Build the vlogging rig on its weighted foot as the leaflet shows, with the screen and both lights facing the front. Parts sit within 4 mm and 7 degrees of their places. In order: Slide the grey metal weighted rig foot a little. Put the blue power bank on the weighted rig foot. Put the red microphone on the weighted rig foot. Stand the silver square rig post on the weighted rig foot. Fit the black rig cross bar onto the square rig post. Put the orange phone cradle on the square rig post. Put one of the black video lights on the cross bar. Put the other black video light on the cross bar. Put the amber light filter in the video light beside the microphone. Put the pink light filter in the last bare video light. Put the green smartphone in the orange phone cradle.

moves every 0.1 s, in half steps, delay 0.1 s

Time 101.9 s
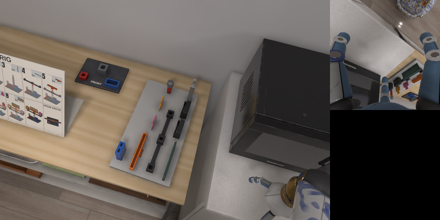C561 R591695278500600499402500518142t500418647i571541647m429541647e543611216

hold
R500494500
R500482500e500482500
R500466500e500464500
R500452500e500454500
R500448500e500456498
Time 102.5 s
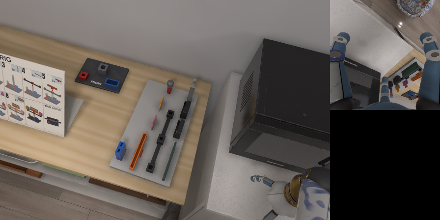C561 R591689278500600499402500518142t500418647i571541647m429541647e543605216

R500450500e500456498
R500454500e500456500
R500456500e500456500
R500456500e500456500
R500462500e500456502
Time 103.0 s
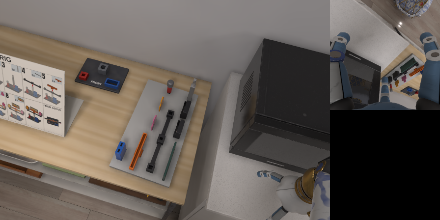C561 R591676278500600499402500518142t500418647i571541647m429541647e543594216

R500474500e501462504
hold
hold
hold
hold
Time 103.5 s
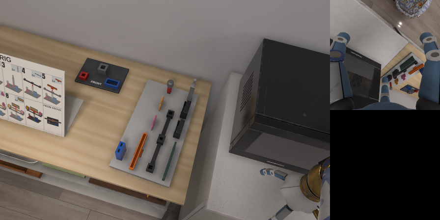C561 R591673278500600499402500518142t500418647i571541647m429541647e543589216

hold
B500501500
B502505500
B504511499
B507519498
B509527497
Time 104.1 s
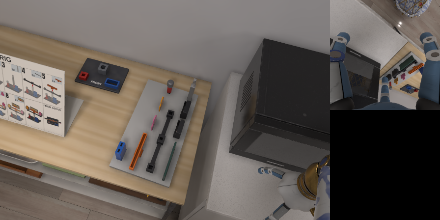C561 R587673280500600499402500518142t500418647i571541647m429541647e539589218

B512534497
B514541496
B516546496
B518551495
B520556495
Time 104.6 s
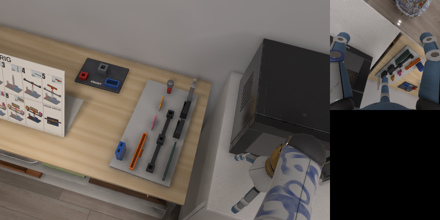C561 R569673291500600499402500519142t500418647i571541647m429541647e519589230

B521560494
B523565494
B524568493
B525569493
B525570493
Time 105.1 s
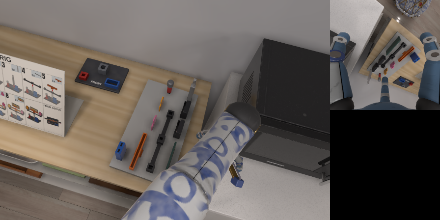C561 R540673308500600499402500522142t500418647i571541647m429541647e490589248

B525570494
B524570494
B524569494
B524568493
B523565494
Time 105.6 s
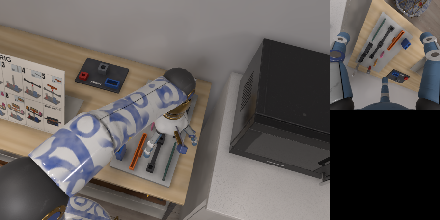C561 R510673327500600499403500524142t500418647i571541647m429541647e458589268

B521561494
B519555495
B518551495
B516545496
B514539496
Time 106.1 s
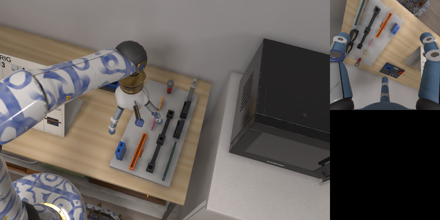C561 R487673343500600499403500526142t500418647i571541647m429541647e434589285

B512532497
B509525498
B506518499
B503511499
hold
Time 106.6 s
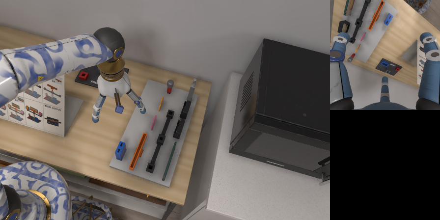C561 R477673349500600499404500526142t500418647i571541647m429541647e424589292

hold
hold
hold
R495506510500506500500
R488516523500516500500
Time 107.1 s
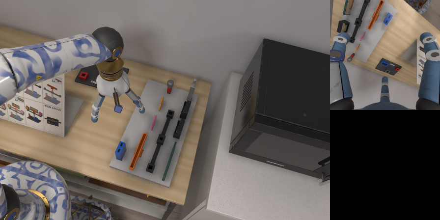C561 R477674350500600499404500528142t500418647i571541647m429541647e424589292

R477532547500530500500
R469544567500542500500
R460556586500552500500
R455564596500560500500
R451568604502566499500
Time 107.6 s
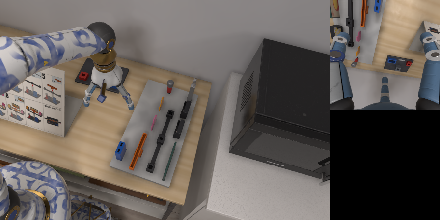C561 R468686368500600498422501563142t500418647i571541647m429541647e425594306

R451570604502566499500
R450570602503564501500
R453568603503564501500
R452568606502566499500
R451570604502566499500
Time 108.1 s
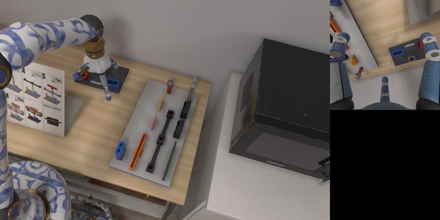C561 R456702392499600499465501594142t500418647i571541647m429541647e423604324

R452570601502564499500
R452572599503564501500
R461580584504554501500e478588564
R470590564504540499500
R483592539502524499500
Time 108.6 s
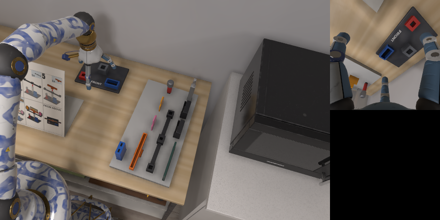C561 R443724417500600499521501598142t500418647i571541647m429541647e416631347

R492588521503512501500
R500566506
R501542502
R502520499502500499500
hold
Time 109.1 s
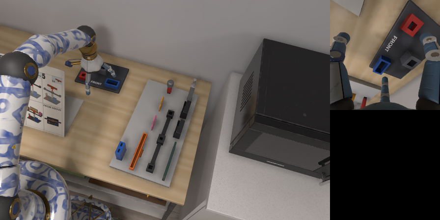C561 R442740419499600500526501597142t500418647i571541647m429541647e417641351

hold
R500498500
hold
R498504507
R496512514499500498500
R497528518
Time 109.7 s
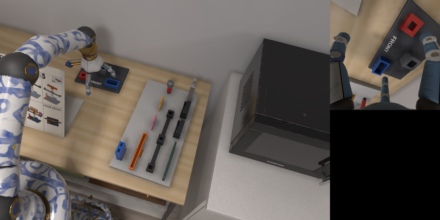C561 R442741421500600500526500597142t500418647i571541647m429541647e417643352

R497538518
R499542509502500499500
R497536499
R496522489
R494508481
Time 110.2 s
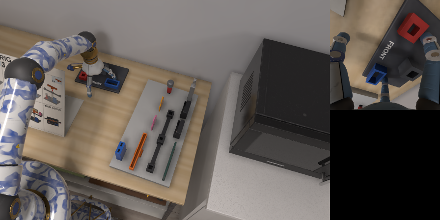C561 R441750422501600500526500597142t500418647i571541647m429541647e417649354

R491500471
R488500462
R487498454
R486498448i500490503m502492503
R484498444i500485504m502487504
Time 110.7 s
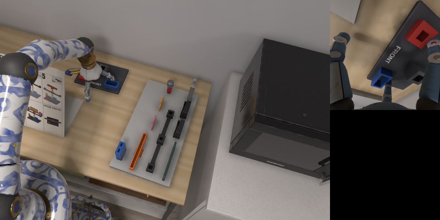C561 R440750415501600501526499597142t500418647i572554643m429555643e414641352

R485496446i499482505m502483505
R488496462i498479505m503481506
R494494481i497478505m503479506
R499488498i497478505m503478506
R502478506i498479504m504479505
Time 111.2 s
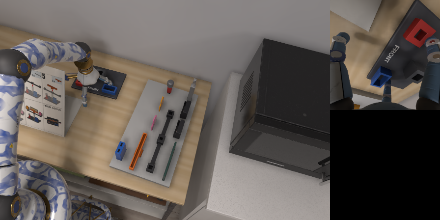C561 R438749411501600500526500597142t500418647i571545646m429547645e413637350

R501460504m503481504
R501448497i498486502m502483502
R500452494i499491501m500487501
R499468498i501507499m499505499
R500486500i502512498m497511498
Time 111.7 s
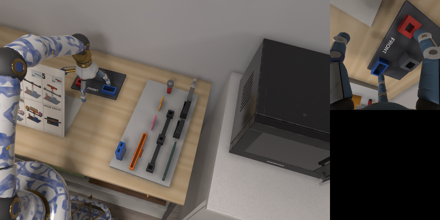C561 R438740411501600500526499597137t500418647i569528648m431527649e413633348

Ri502511498m498512498
Ri501506499m499507499
hold
R502498499t500504500i497499500m502500500
R511496496500496500500t500510500i492496500m507496500e500500500
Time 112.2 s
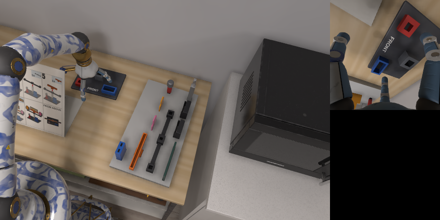C561 R439739412501600500526500597142t500419647i570540647m430540647e413632348

R528494489500488500500t500512500i490494500m510495500
R551490475500476500500t500510499i491495499m509495499
R576484463500466500500t500507500i491495500m509495500
R601480454500458500500t500505500i490494500m509495500
R611480448497452499500t500505500i490494500m510495500
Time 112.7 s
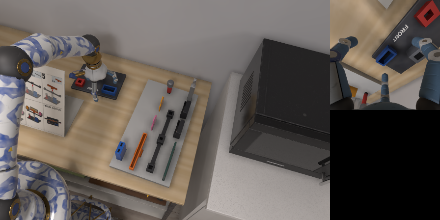C561 R451736406500600501507499600115t500434647i556533647m443533647e419629346

R617478446497448499500t500506500i490494500m509495500
R617478440497446499500t500507500i490494500m509495500
R602474426500444500500t500508500i490494500m509494500
R584474408500440500500t500508500i490494500m510494500
R549472390500438500500t500508500i490494500m510494500e530442436
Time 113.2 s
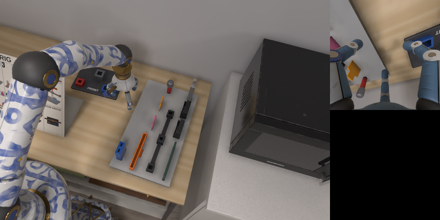C561 R482730387500600500454500589082t500445647i540523647m459524647e441620334

R516474379497440499500t500508500i491495500m511494500e509432430
R489474373497442499500t500509500i495498500m505497500e499426423
R474476372498446501500t500512500i496498500m505497500e491428419
R468478372498448501500t500512500i498499500
R467482376498450501500t500506499i490494497m511494497
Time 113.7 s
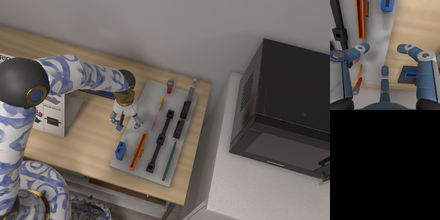C561 R480723355501600501417500555058t500461647i531518647m469518647e441602313

R472498391498456501500t500501500i499500500m501500500
R477516415498464501500t500502500i502501500m499501500
R486528450496478501500
R496528480t500502500m498501500
R499518496
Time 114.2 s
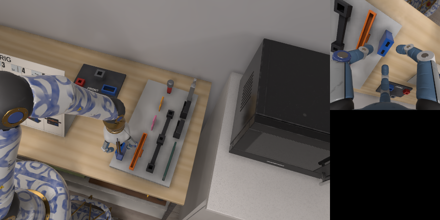C561 R476727337500600500405500531053t500465646i530517646m470517647e441598304

R500506500500500500500
hold
R500500500
hold
R496508499
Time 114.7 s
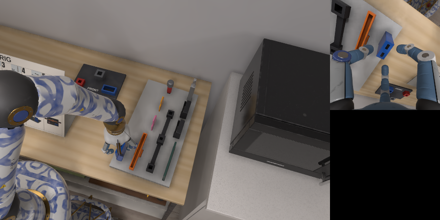C561 R476728337500600500405500531054t500465646i530518646m470518647e442598305

R492518501498500501500
R494534500
R498546501
R500542500
R500528500
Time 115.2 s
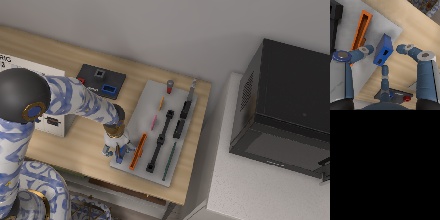C561 R475736337499600499405500531054t500465646i530518646m470518647e446602310

R498514501
hold
R500500500
Rt500502500i498499500m502499500
Rt500505500i496498500m504497500
hold
Rt500505500i496498500m504498500
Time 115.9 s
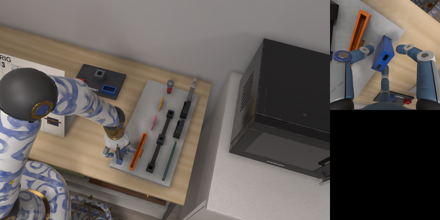C561 R475738337500600499405500531048t500468646i528516646m472516647e447604311

Rt500505500i496498500m504498500
Rt500505500i496498500m504498500
Rt500505500i496498500m504498500
Rt500505500i496498500m504498500
Rt500505500i496498500m504498500
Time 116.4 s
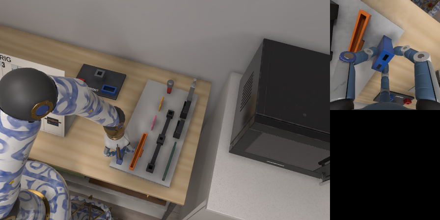C561 R475738337500600499405500531035t500476646i523513646m478513647e447603311

Rt500499500i496497500m504497500
Rt500499500i496497500m500499500
Ri496497500m499500500
Ri496497500
Rt500503499i498498499m504498499
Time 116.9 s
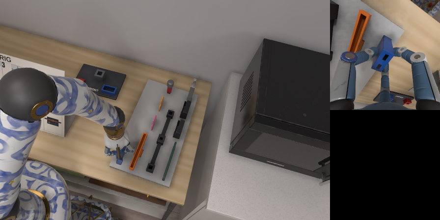C561 R475738337500600499405500531031t500475647i518511647m479512647e447603311

Rt500507498i494496497m508495497
Rt500507497m508495496
Rt500507498i494495497m506495498
Rm503496498
Ri496494498m502496499
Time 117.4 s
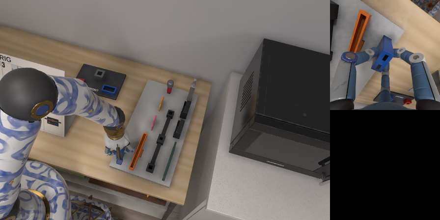C561 R475738337500600499405500531025t500477647i516511646m484511646e447604311

hold
Ri496496498m505496498
R500498500
R500494500
R500486500
R500476500
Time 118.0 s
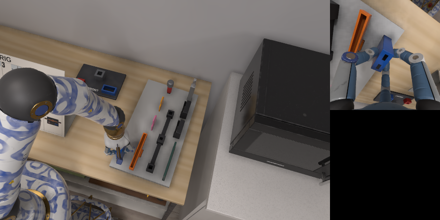C561 R475737337500600499405500531024t500477647i515511646m485511645e446603310

R499470498
R500474500
R500480500
hold
hold
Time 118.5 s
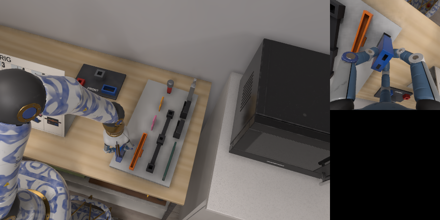C561 R475732337500600499405500531024t500477647i515511646m486511645e443600307

hold
R498496513500506500500
R493492530500516500500
R487486559500532500500
R482482583500548500500
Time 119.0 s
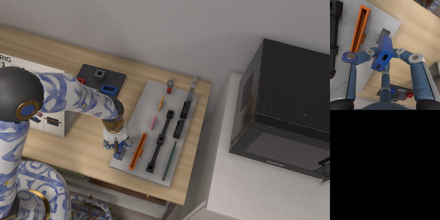C561 R473730343500600499409500542024t500477647i515511646m486511645e441600310

R476480608500562500500
R472482622500568500500e454528567
R471484629499572498500
R470486631499574498500
R471488629499572498500
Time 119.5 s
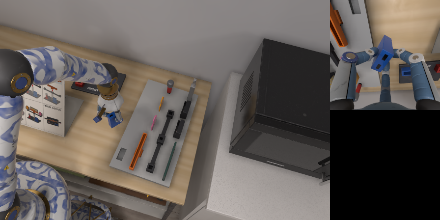C561 R466726373500600498450502586024t500477647i515511646m486511645e430608327

R472490631499574498500
R472490630501574497500
R473490626501570497500
R475498613501564497500
R480510595501552497500
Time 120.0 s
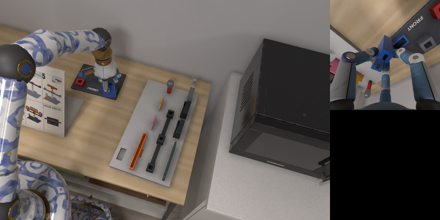C561 R458724406500600496511504599024t500477647i515511646m486511645e423627344

R488522556502532499500
R498524521
R503516503504504499500
hold
hold
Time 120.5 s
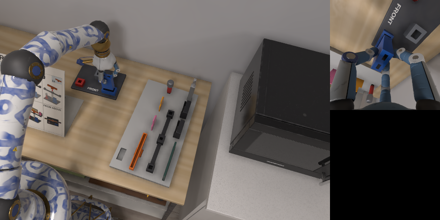C561 R457729414501600497526503597024t500477647i515511646m486511645e423635348

hold
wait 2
R502504499498500501500
R502508499
R502510499498500501500
R502510499
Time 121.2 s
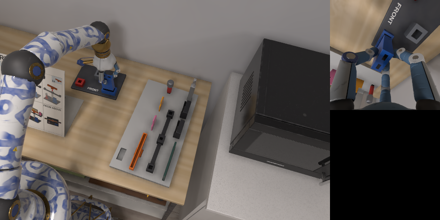C561 R457730413501600496525504597024t500477647i515511646m486511645e423636348

R500510500
R500510500
R500512500
R499516498
R500518500
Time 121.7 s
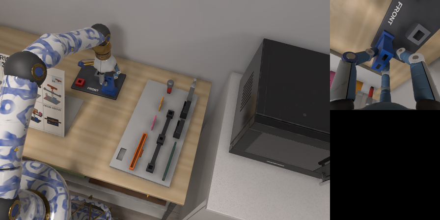C561 R457733414501600496525504597024t500477647i515511646m486511645e424638349

R500518500t500507497m502495498
R500512500
R500508500
hold
hold
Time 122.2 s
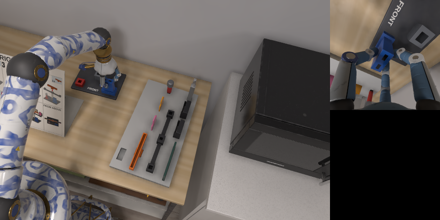C561 R457737414500600496525504597024t500477647i515511646m485510645e424640350

hold
R499500498t500503499i499498499m501498499
Rt500501500i499500500m501500500
Rt500499500i501500500m499500500
Rt500498500i502501500m498500500
R500500500t500498500i503501500m497501500
Rt500497500i503501500m497501500
Rt500492500i510504501m490504501
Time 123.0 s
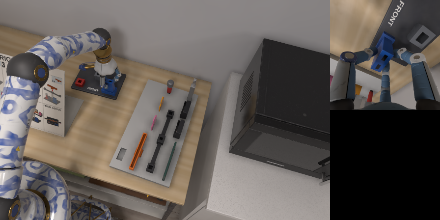C561 R457737413500600496525504597030t500473647i517512646m483512645e424640350

Rt500491500i513505501m488505501
Rm490505501
Rt500498499m494503500
Rm497501500
hold
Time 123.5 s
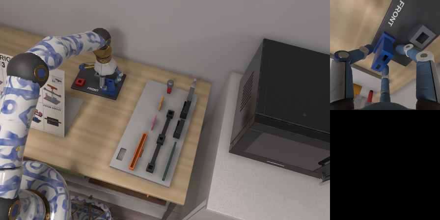C561 R457737413500600496525504597053t500465646i530517647m470517646e424640350

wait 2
R500490500
R500476500t500502500i497498499m502499500
R500452500500502500500t500501500
R504436499500504500500t500505499i493496498m506496498
R515428502500508500500t500503500i498499500m503498500
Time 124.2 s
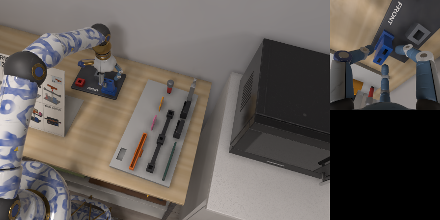C561 R457728414501600496527504596047t500467646i526515646m473516646e424635348

R526434502500514500500t500503500i497498500m503498500
R524454503500512500500t500500501i501500501m500500501
R515478502500508500500t500502500i498499500m502499500
R506492500t500500501i501501500m499501500
R502498499i501501500
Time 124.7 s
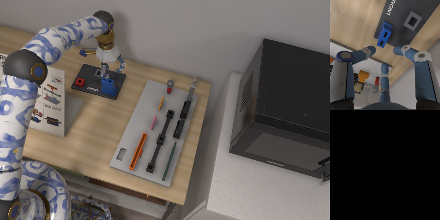C561 R462718414500600496534503594041t500471647i524514646m475514646e426633347

Rt500499500
R500500500
B500499500
B502492500
B504480500
B507465500
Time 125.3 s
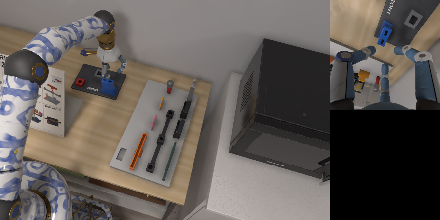C561 R465718414501600496534503594044t500470647i526515646m474515646e429633347

B510452500
B512444500
B513440499
B513439499
B512444500
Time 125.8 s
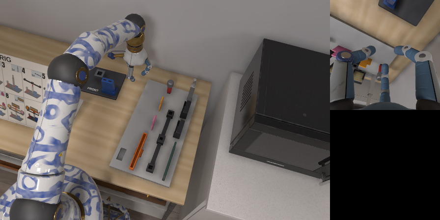C561 R495718412500600496535504594044t500470647i526515646m474515646e458633345

B510452500
B508464500
B505478500
hold
hold
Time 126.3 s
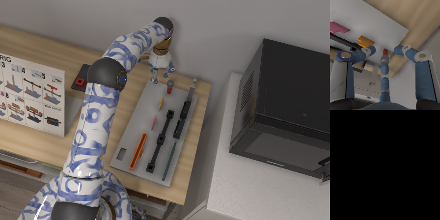C561 R512719411500600496534504594044t500470647i526515646m474515646e475633344

hold
hold
hold
hold
hold
hold
